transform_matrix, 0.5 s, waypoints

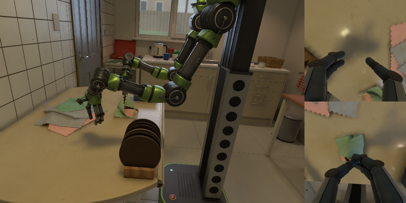R 541 -90 918, 0 14 -99, 0 -99 -14, 0, tips 0 -1 145, 12 1 146, -12 2 147. L 617 296 902, 0 0 -100, 76 -65 0, 50, tips 0 34 145, 12 -33 147, -12 -33 147. Base. Camera 305 1119 1342, 3 -93 -36, -100 -6 6
right matrix: 1.000 0.000 0.000 0.541 0.000 -0.991 0.136 -0.090 0.000 -0.136 -0.991 0.918; gripper: 0.000; thumb: 0.000 -0.001 0.145; index: 0.012 0.001 0.146; middle: -0.012 0.002 0.147
left matrix: 0.647 0.763 0.001 0.617 0.763 -0.647 0.003 0.296 0.003 -0.001 -1.000 0.902; gripper: 0.050; thumb: 0.000 0.034 0.145; index: 0.012 -0.033 0.147; middle: -0.012 -0.033 0.147
base: 0.000 0.000 0.000

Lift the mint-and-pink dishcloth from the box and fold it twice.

right matrix: 1.000 -0.009 0.005 0.540 -0.010 -0.986 0.165 -0.103 0.003 -0.165 -0.986 0.913; thumb: 0.000 0.020 0.131; index: 0.012 -0.015 0.136; middle: -0.012 -0.018 0.136
left matrix: 0.787 0.616 -0.031 0.591 0.616 -0.785 0.063 0.216 0.014 -0.068 -0.998 0.893; thumb: 0.000 0.033 0.146; middle: -0.012 -0.034 0.147
